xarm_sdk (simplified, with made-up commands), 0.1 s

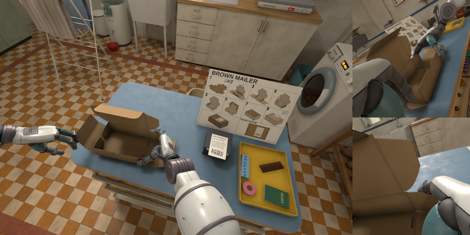R 759 -99 39, -2 76 -65, 100 -4 -8, 119, tips 22 -30 142, 30 144 143, 5 141 148. L 621 197 103, 12 -24 -96, -66 70 -26, 36, tips 21 -30 153, 29 -86 154, 6 -86 154. Base. Camera 443 -297 730, 60 14 -79, 28 -96 5
right.set_servo_cartesian([759.2, -99.3, 38.8, -173.1, -49.0, 82.2])
right.set_gripper_position(850)
right.move_thumb(21.7, -30.1, 141.7)
right.move_index(29.9, 144.0, 143.5)
right.move_middle(5.4, 141.2, 148.2)
left.set_servo_cartesian([620.9, 196.7, 102.6, -164.8, -4.2, -137.9])
left.set_gripper_position(256)
left.move_thumb(21.1, -29.8, 152.8)
left.move_index(29.4, -86.0, 154.2)
left.move_middle(5.8, -86.2, 154.3)
base.move(0.0, 0.0, 0.0)

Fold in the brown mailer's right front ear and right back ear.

right.set_servo_cartesian([759.2, -99.1, 39.0, -173.1, -49.1, 82.3])
right.move_thumb(21.6, -30.4, 141.5)
right.move_index(30.2, 145.0, 142.5)
right.move_middle(5.4, 139.2, 148.2)
left.set_servo_cartesian([639.3, 231.9, 93.4, -160.7, -6.5, -148.9])
left.set_gripper_position(257)
left.move_thumb(21.2, -29.6, 152.9)
left.move_index(28.9, -85.8, 154.1)
left.move_middle(5.8, -85.9, 154.1)
base.move(-0.1, 0.2, 0.0)
